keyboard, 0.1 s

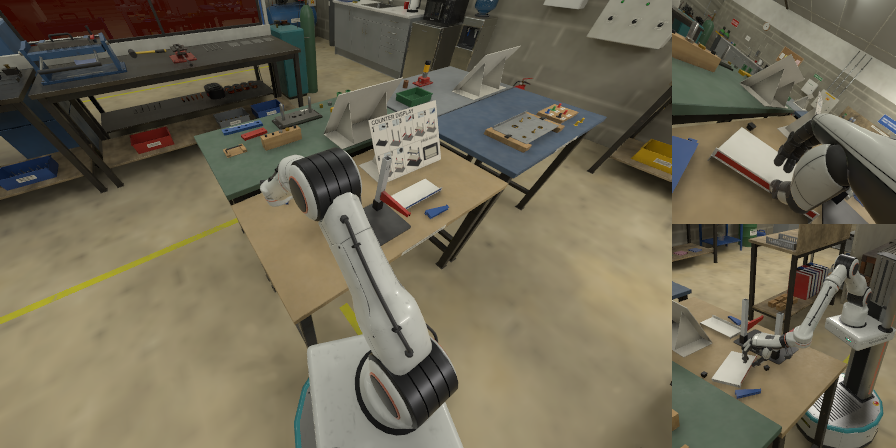R -77 687 774, 24 91 33, 53 -41 74, 22, tips 22 45 176, 33 88 178, 9 88 178, -14 57 94, -30 56 85. Base. Head -11 49. Camera 756, 0 76 65, 100 0 0

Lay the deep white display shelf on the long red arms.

> f2
